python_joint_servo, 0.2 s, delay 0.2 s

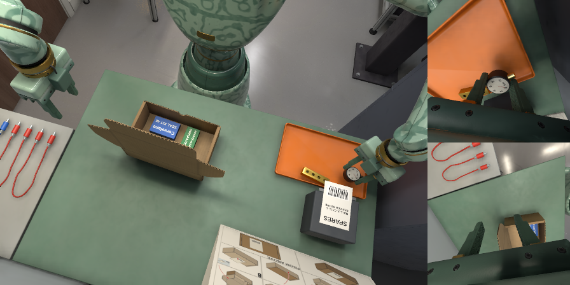R joints 95 36 -72 92 127 -127 8, 556 -195 1014, 10 0 -100, -100 0 -10, 56. L joints 88 89 -101 92 116 -68 -21, 416 538 835, 16 -13 -98, 64 76 1, 41. Torso joints 281. Base. Camera 741 188 1591, -34 -6 -94, -33 94 6
right.servo_j([1.661, 0.635, -1.256, 1.597, 2.224, -2.224, 0.143])
right.gripper.move(0.056)
left.servo_j([1.543, 1.555, -1.756, 1.614, 2.018, -1.194, -0.374])
left.gripper.move(0.041)
torso.move(0.281)
base.move(0.000, 0.000, 0.000)

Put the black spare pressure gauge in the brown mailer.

right.servo_j([1.661, 0.637, -1.256, 1.600, 2.225, -2.224, 0.144])
left.servo_j([1.577, 1.612, -1.702, 1.718, 2.020, -1.297, -0.274])
left.gripper.move(0.031)
